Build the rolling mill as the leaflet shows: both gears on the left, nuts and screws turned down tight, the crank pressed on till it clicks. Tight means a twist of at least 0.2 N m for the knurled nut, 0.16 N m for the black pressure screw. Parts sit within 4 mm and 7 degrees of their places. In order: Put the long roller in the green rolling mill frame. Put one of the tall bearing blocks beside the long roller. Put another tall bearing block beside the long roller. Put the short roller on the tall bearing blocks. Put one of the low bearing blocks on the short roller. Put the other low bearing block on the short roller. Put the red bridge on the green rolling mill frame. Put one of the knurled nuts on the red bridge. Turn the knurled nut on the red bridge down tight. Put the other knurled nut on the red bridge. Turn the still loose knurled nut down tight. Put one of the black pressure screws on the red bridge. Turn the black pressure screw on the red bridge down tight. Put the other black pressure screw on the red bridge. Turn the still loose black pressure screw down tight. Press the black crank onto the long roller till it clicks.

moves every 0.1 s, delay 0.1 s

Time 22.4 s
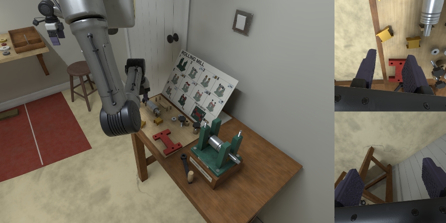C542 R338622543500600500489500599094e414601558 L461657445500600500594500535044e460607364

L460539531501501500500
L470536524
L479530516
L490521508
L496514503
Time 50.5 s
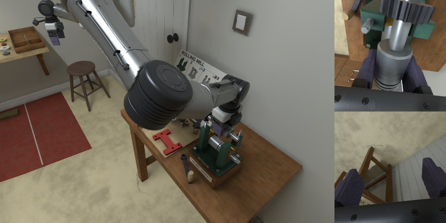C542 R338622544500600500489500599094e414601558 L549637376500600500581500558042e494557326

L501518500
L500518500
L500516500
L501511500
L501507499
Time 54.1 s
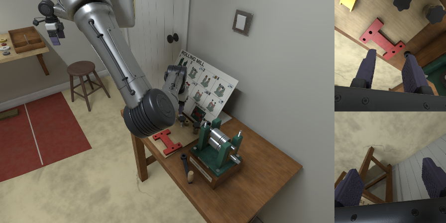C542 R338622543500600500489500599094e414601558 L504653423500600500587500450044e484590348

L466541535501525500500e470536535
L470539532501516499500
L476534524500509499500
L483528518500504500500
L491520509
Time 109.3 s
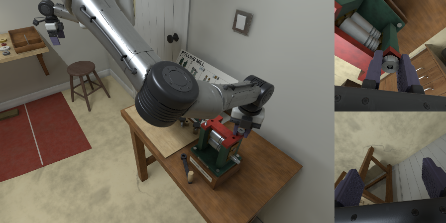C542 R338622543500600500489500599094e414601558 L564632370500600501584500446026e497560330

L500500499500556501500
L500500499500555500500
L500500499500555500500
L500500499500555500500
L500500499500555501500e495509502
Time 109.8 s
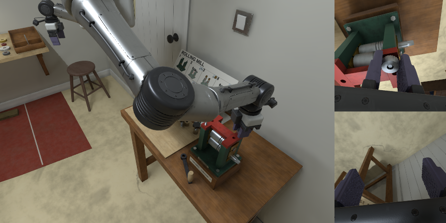C542 R338622543500600500489500599094e414601558 L564632370500600500501500400026e496563331

L500500499501555501500
L500500499500556500500
L500500499500555500500
L500500499500555500500
L500500499500555500500e499501500
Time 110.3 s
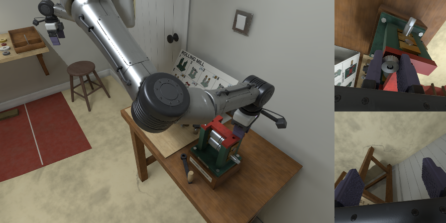C542 R338622544500600500489500599094e414601558 L563632370500600501417501444026e494567332

L500500499500555500500
L500500499500555500500e501497499
L500500499500556501500
L500500500500556501500
L500500501500552500500
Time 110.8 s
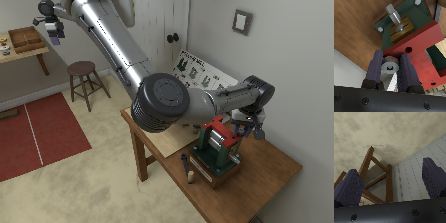C542 R338622543500600500489500599094e414601558 L563632370500600501407500537026e494567332

L500500501500534500500
L500500500500515500500
hold
hold
L501500500500500500510
L501500500500500500508
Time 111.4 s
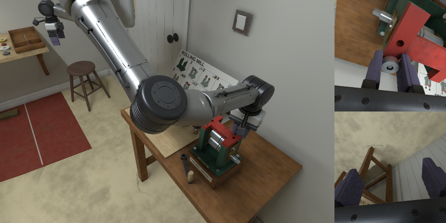C542 R338622543500600500489500599094e414601558 L563632370500600501423500563026e493568332

hold
hold
L499499500
L499492500
L499483501500499500507
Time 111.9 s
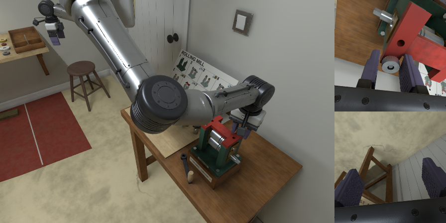C542 R338622543500600500489500599094e414601558 L563632370500600501423500563034e493568332

L497474506500495500500
L493471512500490500500
L488479520500488500500
L486491524500489500500
L488499520500490500500
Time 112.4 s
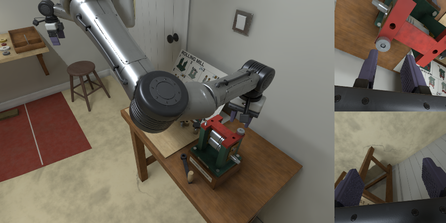C542 R338622543500600500489500599094e414601558 L560621376500600500415500552041e493564330

L492501514500489500500
L493503513500481501500
L491504517500471501500
L488507522501462500500
L485509525501457500500
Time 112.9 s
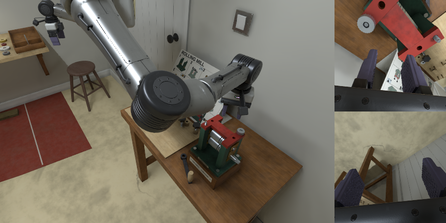C542 R338622543500600500489500599094e414601558 L555622385500600500402500519041e495565331

L483512529500455500500e504508509
L482514532500455500500
L480517535500455500500
L479519535500455500500
L478521538500454500500
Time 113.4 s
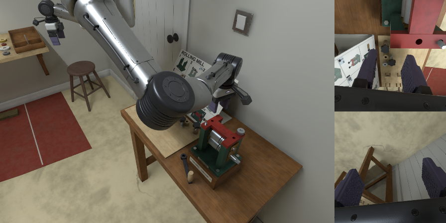C542 R338622543500600500489500599094e414601558 L546629401500600500419500442041e498569337

L477523540500455500500
L477524540500455500500
L477525538501455500500
L479525536500455500500
L481524534500455500500
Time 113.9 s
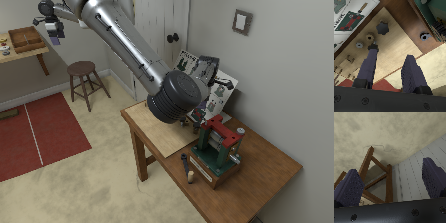C542 R338622543500600500489500599094e414601558 L534642421500600500487500401041e504575350

L482524532500454500500e508511527
L483524529500455500500
L484523526500458500500
L488519521501462500500
L492515515501471500500
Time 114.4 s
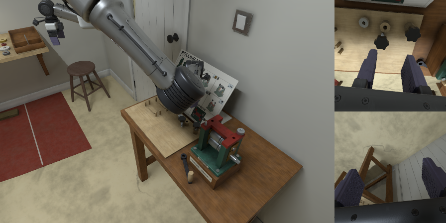C542 R338622543500600500489500599094e414601558 L525654437500600500561500421041e509579363

L494512511500479500500
L493513511500487500500
L491518515500491500500
L488531520500490500500
L486542523500488500500
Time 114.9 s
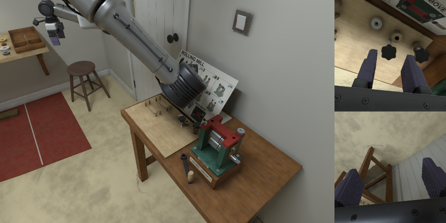C542 R338622543500600500489500599094e414601558 L521662444500600500582500443041e509583372

L489541518500489500500
L494534510500491500500
L499522503500493499500
L499514501
L499506501500498500500
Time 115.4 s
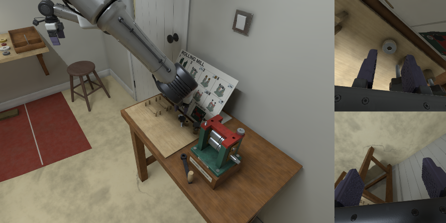C542 R338622543500600500489500599094e414601558 L518680450500600500591500458041e506589383

hold
hold
hold
L500506499
L501513500
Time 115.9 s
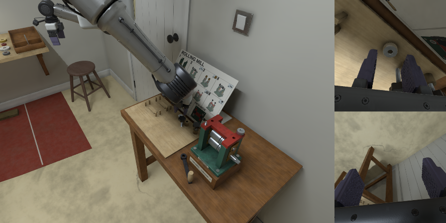C542 R338622543500600500489500599094e414601558 L517681450500600500591500459041e505589384

L500519500
L500520500
L499516500
L500510500
L500505500
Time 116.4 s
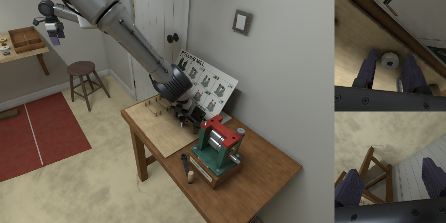C542 R338622543500600500489500599094e414601558 L517689450500600500591500459041e503592389

hold
hold
L500500500501500500460
hold
L500500500500500500500
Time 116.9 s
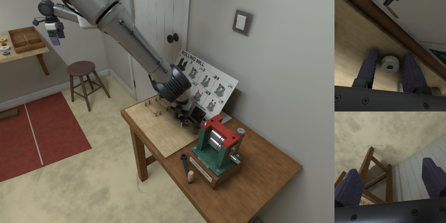C542 R338622543500600500489500599094e414601558 L517690450500600501591500459040e502592388

hold
hold
hold
hold
hold
L500491500
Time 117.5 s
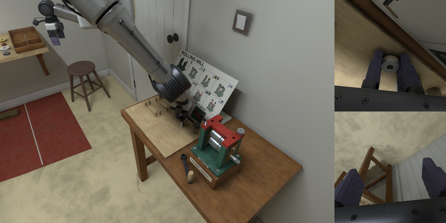C542 R338622543500600500489500599094e414601558 L517690450500600500591500459026e502592389

L500480499500499500500
L502463495500493500500
L503451491500487500500e519477471
L505448485500485500500e519473467
L505453481500486501500e516473469
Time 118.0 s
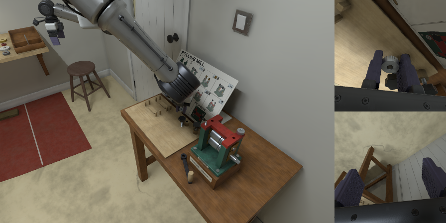C542 R338622543500600500489500599094e414601558 L518671447501600501596500473026e510583377

L504466482500488501500
L504477486500490500500
L503484488499486500500
L504483486499478500500e504488485
L505479480500468500500e497492475
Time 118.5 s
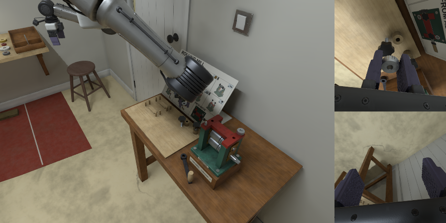C542 R338622543500600500489500599094e414601558 L520658439500600500600500500026e514574367

L506475474500460501500e492491467
L507473469500455500500e488491464
L509472466500454500500e487488462
L509472462500454500500e484488461
L511472460500453500500e482485461
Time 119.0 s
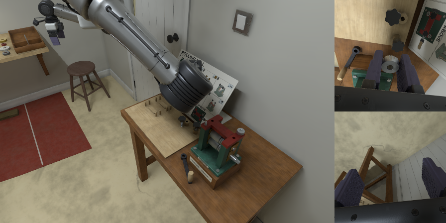C542 R338622543500600500489500599094e414601558 L524644423500600501572500570026e508569348

L511473458500453500500e481483462
L511475458500453500500e483480465
L510477459500453500500e482481468
L510479462500453500500e483481472
L508482466500454500500e483485477
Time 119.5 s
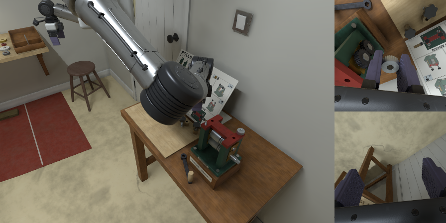C542 R338622543500600500489500599094e414601558 L529631402500600500496500600026e499559331

L508485470500455500500e487484481
L506489476500461500500
L505492482500469500500
L504494487500479500500
L503495487500487500500
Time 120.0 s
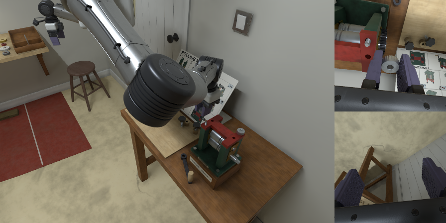C542 R338622543500600500489500599094e414601558 L532626390500600500439499579026e494551323

L505496481500491500500
L506497476500493500500
L505501481500495500500
L503505490499496500500
L501505497
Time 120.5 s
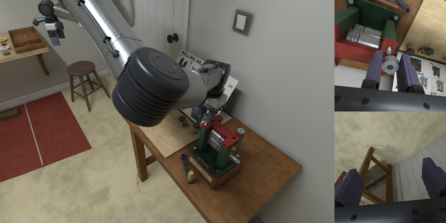C542 R338622543500600500489500599094e414601558 L534625381500600500429500571026e491548320

hold
hold
hold
L500503501
L500507501
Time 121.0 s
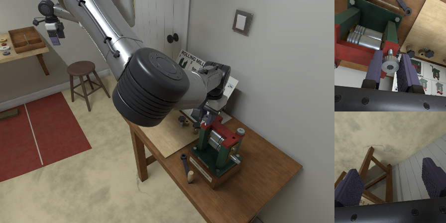C542 R338622543500600500489500599094e414601558 L535626381500600500429500570026e491548320

L500510500
L500511500
L500510500
L500508500
hold
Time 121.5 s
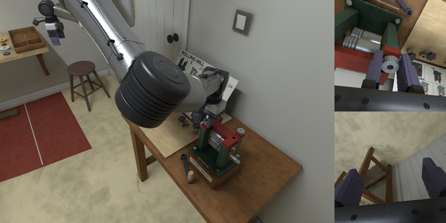C542 R338622543500600500489500599094e414601558 L534631381499600500429500570026e492550321

hold
hold
L500501500500523500500
L500501500500546500500e494508499
L500501500500557500500
L500501500500558500500
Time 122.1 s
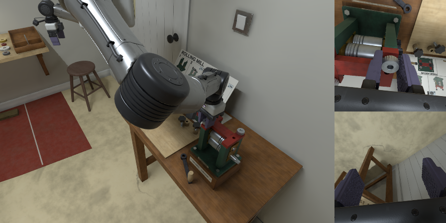C542 R338622543500600500489500599094e414601558 L534631382499600500463500593026e490552321

L500501500499558500500
L500501500499558500500
L500501500499558500500e494508500
L500501499499558500500
L500501499499558500500
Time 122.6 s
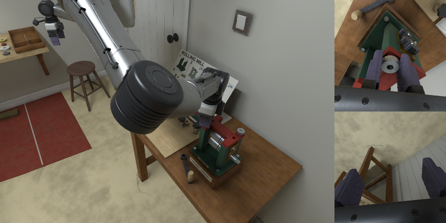C542 R338622543500600500489500599094e414601558 L534631382499600500560500580026e488556321

L500501499499558500500
L500501499499559500500
L500501499499559500500e494510501
L500501499499558500500
L500501499499558500500
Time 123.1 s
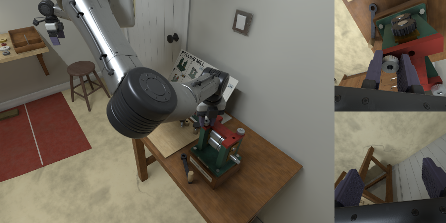C542 R338622543500600500489500599094e414601558 L535631382500600500599500489026e485559321

L500501499499558501500
L500501499500558501500e494510502
L500501499500558500500
L499501499500558500500
L499501499499558500500
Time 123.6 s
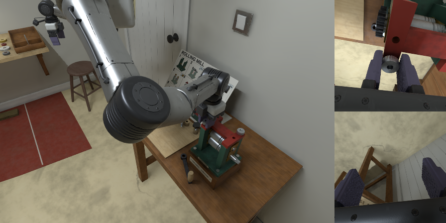C542 R338622543500600500489500599094e414601558 L535632382500600500542500409026e483563322

L499501500499558500500e493511503
L499501500500557500500
L499501500500557500500e498503501
L499501500500558500500
L499501500500558500500e501499500
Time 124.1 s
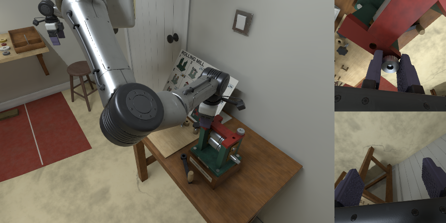C542 R338622543500600500489500599094e414601558 L535632381500600500443500418026e481566323

L499501500499558500500
L500501500500557500500e499502501
L500501500500557500500e500501501
L500501500500554501510
L500501500500535501508
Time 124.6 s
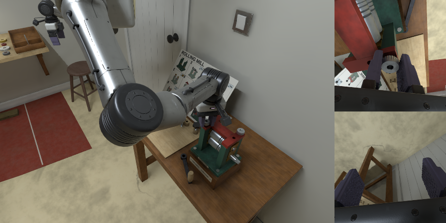C542 R338622543500600500489500599094e414601558 L535632381500600500400500506026e480567323

L500501500500514500500
hold
hold
hold
L500500500500496500500
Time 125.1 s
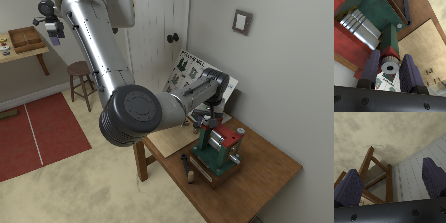C542 R338622543500600500489500599094e414601558 L534632381500600500404500527034e480568323

L500500500500478500500
L500500500500458500500
L500500500500448500500
L500499500500446500500
L500499500500445500500
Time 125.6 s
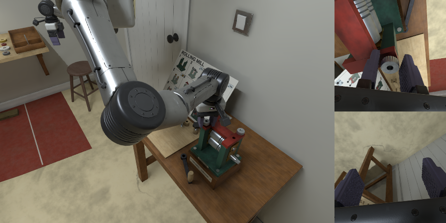C542 R338622543500600500489500599094e414601558 L534632381500600500405500469034e482564322

L500500500500445500500
L500500500500445501500
L500500500500445501500
L501499500501445500500e503495499
L500500500501446500500
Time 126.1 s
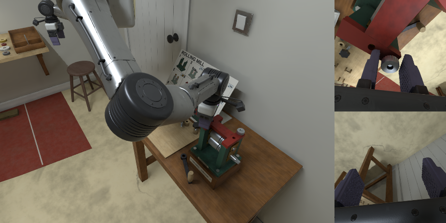C542 R338622543500600500489500599094e414601558 L534632382500600500474500404034e485560322

L499500500500446500500
L500500500500445500500
L501499500500445500500
L501500500500445500500
L500500500500445500500
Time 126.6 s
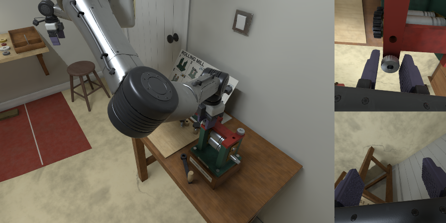C542 R338622543500600500489500599094e414601558 L535632381500600500565500424034e488556321

L500500500500445501500e503496500
L500499500500446501500
L500500500501446500500
L500500500501445500500
L500500500500445500500
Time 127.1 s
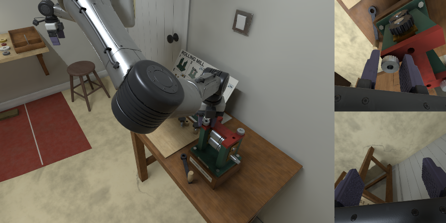C542 R338622543500600500489500599094e414601558 L534632381500600500599500512034e490553321

L500500500500445500500
L500500500501445500500e498501499
L500499499501445500500
L499500500500449500500
L501499500500467500500
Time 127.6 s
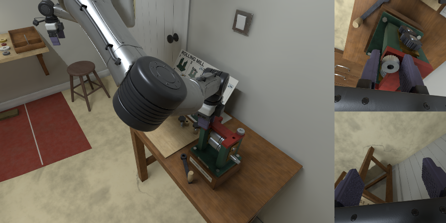C542 R338622543500600500489500599094e414601558 L534632381500600500545500589034e491551321

L500500500500487500500e499502500
hold
L499500500500500500466
hold
hold
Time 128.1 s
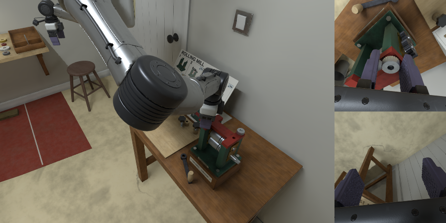C542 R338622543500600500489500599094e414601558 L534632381500600500526500596034e491552321

hold
hold
hold
hold
hold
L500501499500522500500
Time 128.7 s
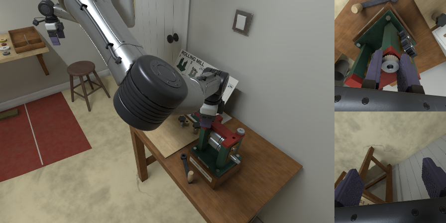C542 R338622543500600500489500599094e414601558 L534632382500600500526500596026e491552321

L500501500500544500500
L500501499499555500500
L500501499499555500500
L500501499499555500500
L500501499499555500500e494509501
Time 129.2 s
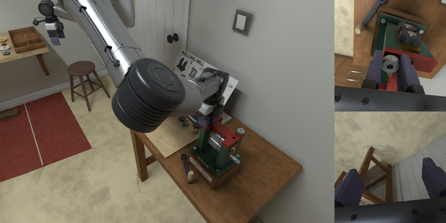C542 R338622543500600500489500599094e414601558 L534632382500600500587500549026e489554321

L500501499499555500500
L500501499499555500500
L500501499500555500500
L500501499500555500500
L500501499499555500500
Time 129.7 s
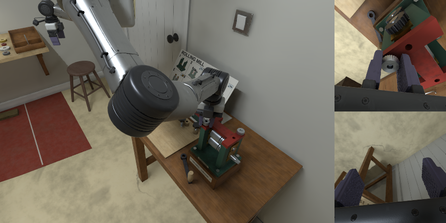C542 R338622543500600500489500599094e414601558 L535632382500600500589500455026e487557321

L500501499499555501500e495509501
L500501500500555500500
L500501500500555500500
L500501500500555500500
L500501500500555500500
